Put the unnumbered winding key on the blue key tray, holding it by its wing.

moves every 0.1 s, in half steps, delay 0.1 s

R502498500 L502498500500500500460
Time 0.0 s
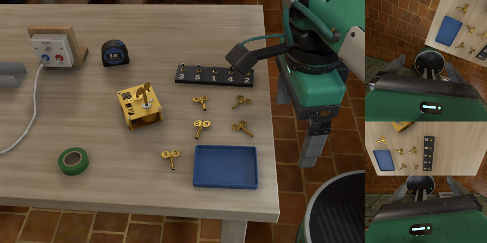C547 R525584431500600500492500600110e568544512 L537598337500600501492499600110e580556256

L492504510502504504460
L476510524504510512462
L460520540508514520500
L446526554510518526500
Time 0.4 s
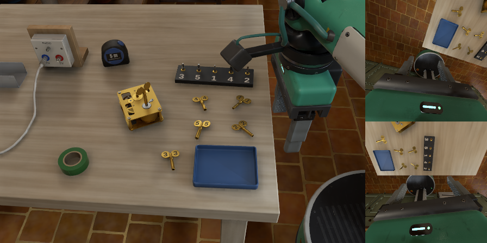C547 R525584431500600500492500600110e568544512 L532601342492600504498496600067e578558258

L438528562510522530500
L436528564512524532500
L438528564512522532500e476526528
L438528562512522532500e478524528
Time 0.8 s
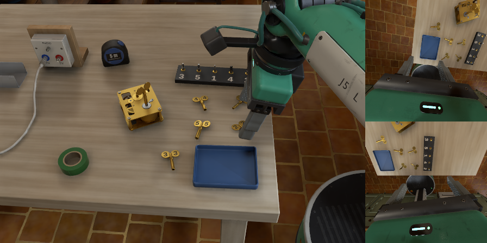C547 R525584431500600500492500600110e568544512 L518607355473595514515490598067e573563264

L438530562512524532500
L438530562512524532500
L440528564512522532500
L440528562512522532500
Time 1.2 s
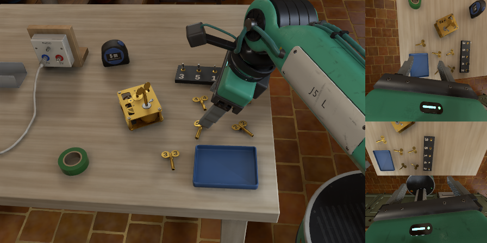C547 R525584431500600500492500600110e568544512 L505614368456586526534489593067e568570269

L440530562512522532500
L442530562512522532500e486544528
L442532562512524532500e486544532
L444532562512524532500e488550534
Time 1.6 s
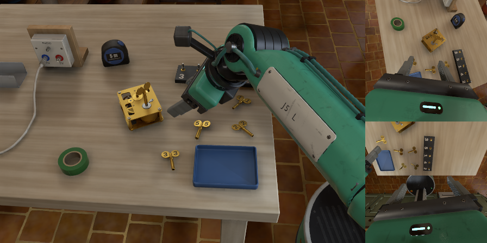C547 R525584431500600500492500600110e568544512 L491620381444572541551491586067e565579276

L446534560512522532500e488554538
L446534558514522532500e490556540
L454534550512520528500e492546536
L468530536508516522500e496538528
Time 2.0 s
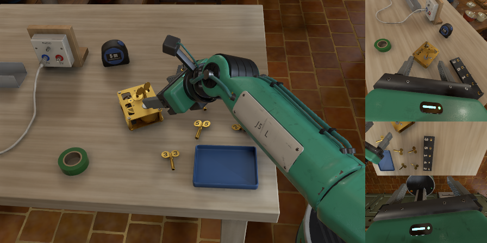C547 R525584431500600500492500600110e568544512 L480628393438555555565497576067e563589283

L484518520506510514500e498524518
L494506506e500512508
L500498500
hold
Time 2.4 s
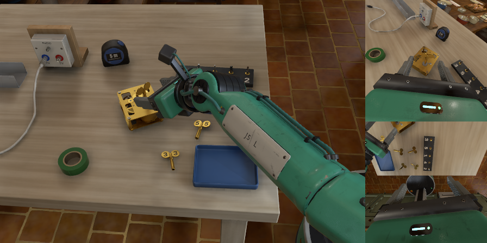C547 R525584431500600500492500600110e568543512 L477631396437550559568500573067e562592285

hold
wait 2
L504496498
hold
hold
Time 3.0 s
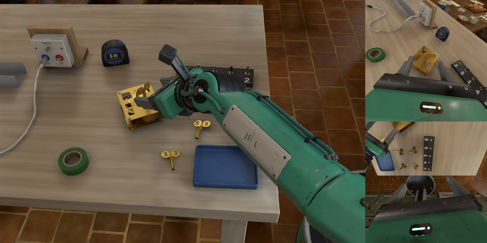C547 R525584431500600500492500600110e568544512 L477630396437550559568499573067e562592285

hold
L494500510500498502500
L484504522
L478508528500498500500
L480508524
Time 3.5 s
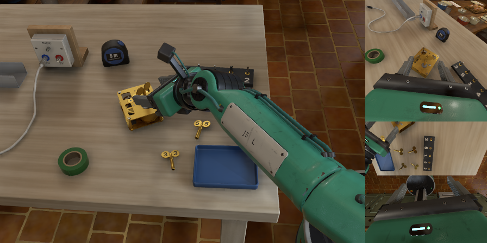C547 R525584431500600500492500600110e568544512 L475631399436550559568500574067e561593290

L486506516
L492504508
L496502502
hold
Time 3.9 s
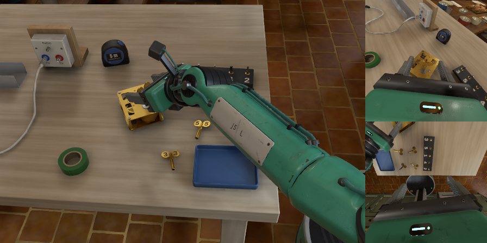C547 R525584431500600500492500600110e568544512 L471633402436550558567500574067e560594294

hold
hold
L504498498500500500460
L504498498500500500460
L502498498500500500460
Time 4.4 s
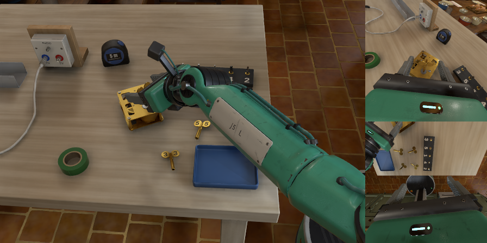C547 R525584431500600500492500600110e568544512 L471633402436550558567500574048e560594294

L502496498500500500461
hold
hold
L502498498
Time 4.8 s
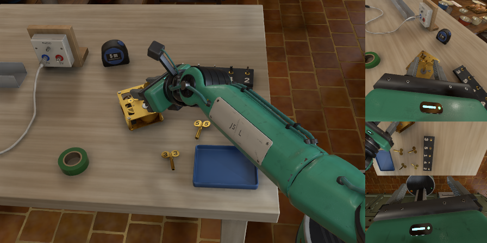C547 R525584431500600500492500600110e568544512 L471633402436550559567499574039e560593294

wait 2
L502490498
L502478498
L504464496498498498500
L510458492494496492500
L522462478488494482500e490442494
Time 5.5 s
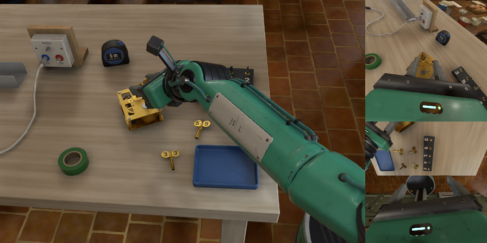C547 R525584431500600500492500600110e568544512 L472628402436552557567499575039e559589293

L534470466484492474500e492430488
L542480458482492470500e496436486
L546490454480492466500e500452488
L548496452480490466500e500462492
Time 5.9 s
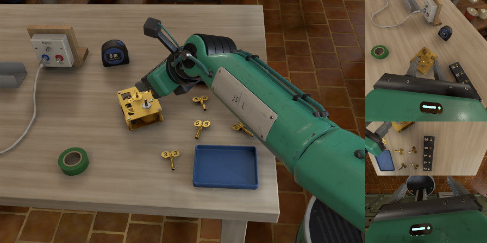C547 R525584431500600500492500600110e568543512 L478623395445568547562496578039e558576290

L548500452480490468500e500466494
L548506454480492468500
L548508454480492466500
L548512454480490466500
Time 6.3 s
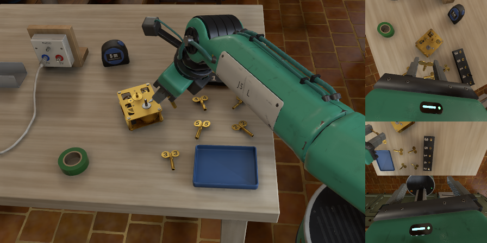C547 R525584431500600500492500600110e568544512 L488624386460585534555493583039e559570288

L546514454480490468500
L546518456480490468500
L546520456480490466500
L544524458480492466500
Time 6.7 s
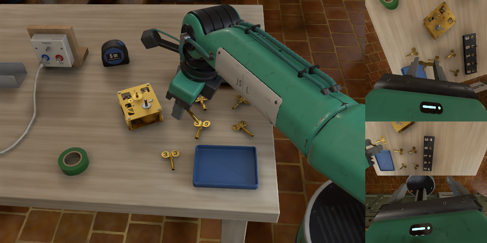C547 R525584431500600500492500600110e568544512 L497627377480596519547493588039e559568288

Re496502496 L542528460482492468500e494500514
L540532462482490468500
L538536462480490468500
L534542466480490468500
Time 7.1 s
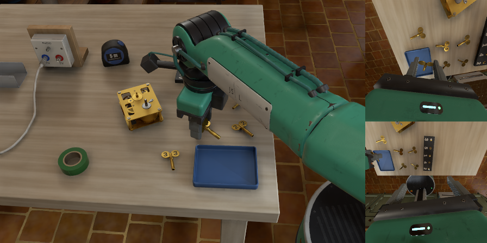C547 R525584431500600500492500600110e568544512 L506634368503600505540494592039e558569290

L530546472480492468500
L526550478480492468500
L520550482482492472500
L512544490488494482500
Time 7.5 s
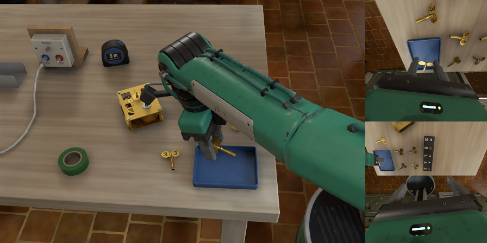C547 R525584431500600500492500600110e568544512 L512644363526596493533498594039e555575298

L506530494494496492500
L504514496
L502504498500500500500
hold
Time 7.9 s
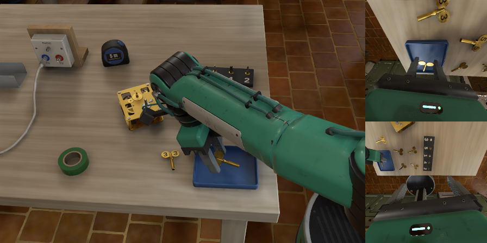C547 R525584431500600500492500600110e568544512 L512650362533594489531500595039e555578300

hold
hold
L504500498
L504504498
L502508498e498502508
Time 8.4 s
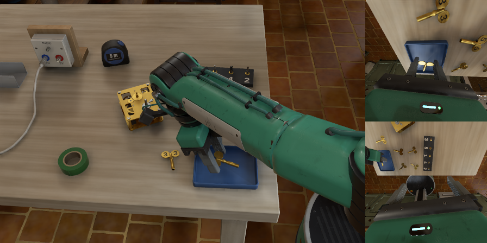C547 R525584431500600500492500600110e568544512 L512650362533594489531500595039e555578300

L502508498
L502506500
L502506500
L502508498
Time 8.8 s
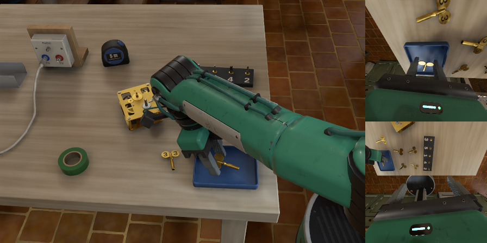C547 R525584431500600500492500600110e568544512 L512652362533594489531500595039e555578300

L502508498
L502508498
L502508500
L502508498
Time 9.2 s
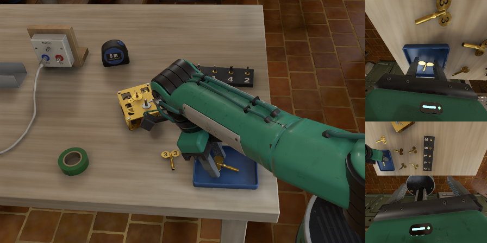C547 R525584431500600500492500600110e568544512 L512654362533594489531500595039e555580301

L502498498
hold
hold
hold
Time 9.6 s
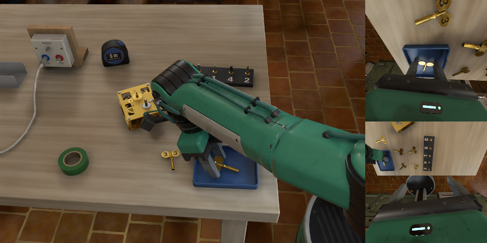C547 R525584431500600500492500600110e568544512 L512654362533594489531500595039e555580301

hold
hold
L504498498500500500517
hold
hold
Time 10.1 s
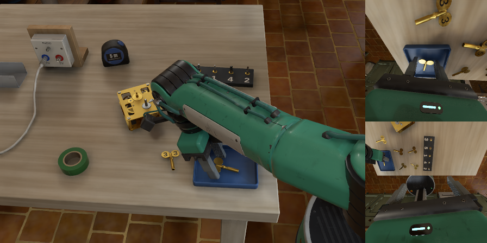C547 R525584431500600500492500600110e568544512 L512654362533594489531500595056e555580300

hold
L502494500
L502478498
L502454498
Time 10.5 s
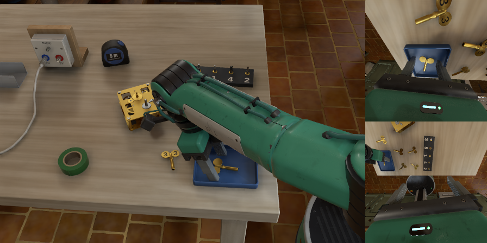C547 R525584431500600500492500600110e568544512 L512653362533594489531500595056e555579300

L502428498
L502408500
L502402498e498450496
L502408498e500448500
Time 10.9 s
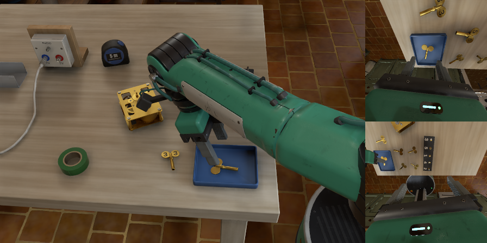C547 R525584431500600500492500600110e568544512 L512635362532594490531500595056e555570298

L502428498
L502450498
L502474498
hold
